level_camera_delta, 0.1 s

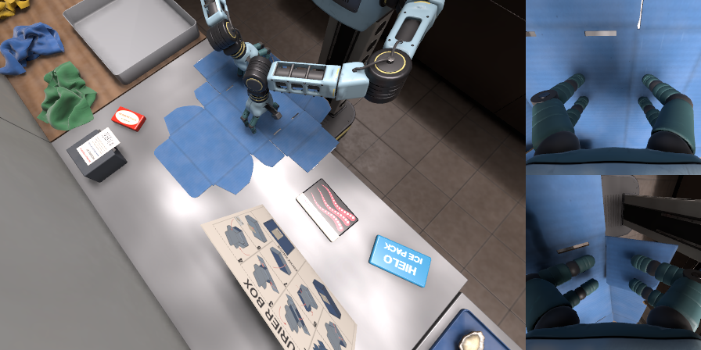R -25 732 649, 48 85 20, 64 -50 58, 41, tips 18 -29 113, 19 28 112, -19 29 113, -19 -28 113. L -24 741 445, 0 100 0, -74 0 -67, 76, tips 18 46 131, 19 -46 131, -19 -46 131, -19 46 131. Base. Camera 1577, -2 95 31, 100 2 0

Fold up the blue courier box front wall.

R500502499500500500501t500500500i500500499m500501500r500500500 L502511500500500500502t500500501i500498500m500495500r500500501 B500500500
